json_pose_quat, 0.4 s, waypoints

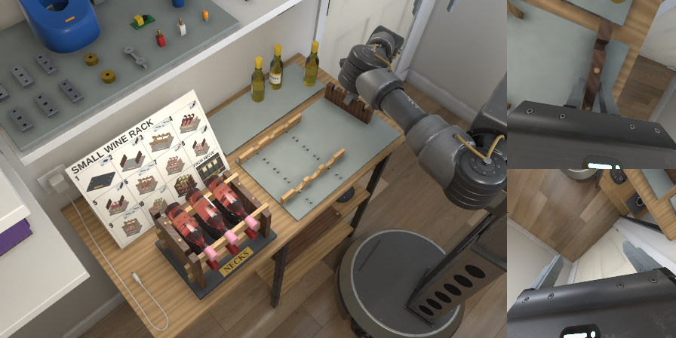R 431 -420 291, 0 0 -100, 68 74 0, 110. L 511 -113 72, 25 -1 -97, -6 -100 0, 28. Base. Camera 135 903 1216, 34 -42 -84, -78 -62 0
{"right": {"position": [0.431, -0.420, 0.291], "rotation": [0.000, -0.364, -0.931, -0.001], "gripper": 0.110}, "left": {"position": [0.511, -0.113, 0.072], "rotation": [0.003, 0.991, -0.028, 0.128], "gripper": 0.028}, "base": [0.000, 0.000, 0.000]}

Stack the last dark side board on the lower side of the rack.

{"left": {"position": [0.511, -0.112, 0.065], "rotation": [0.004, 0.991, -0.028, 0.129]}}
